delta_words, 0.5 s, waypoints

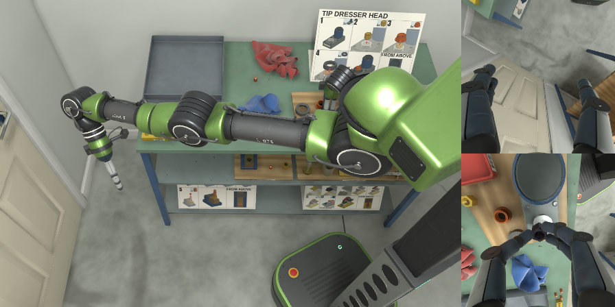R 366 1244 969, 0 100 -4, -5 -4 -100, 15, tips 0 -16 143, 12 13 145, -12 18 146. L -356 1081 617, 0 100 0, 47 0 -88, 126, tips 0 75 145, 12 -74 147, -12 -74 147. Base. Camera 1369, 0 85 52, 100 0 0

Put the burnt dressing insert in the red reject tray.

R right 101 up 2 away 81 cw 22 close 15t500516493i500489496m500485495 L right 0 B500500500
